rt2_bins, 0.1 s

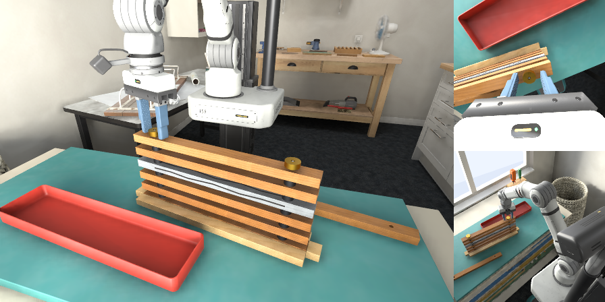R 604 46 214, 0 0 -100, -33 -95 0, 46. Base. Camera 1041 369 429, -84 -30 -45, -34 94 1

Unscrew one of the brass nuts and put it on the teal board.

0 128 128 128 128 128 128 241 128 128 128
